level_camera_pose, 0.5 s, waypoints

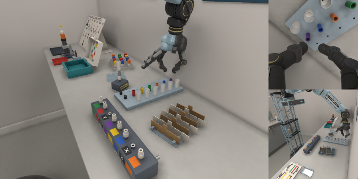R 167 324 761, -3 99 13, -98 -5 21, 21, tips 0 -23 176, 30 125 157, 0 21 178, -30 122 159. Base. Camera 434, -1 50 87, 100 2 0
R542581440497599513402495521021t500500500i500500500m500500500r500500500 B500500500

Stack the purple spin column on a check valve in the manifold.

R545585442499599514402496522021i500501500m500501500r500503496
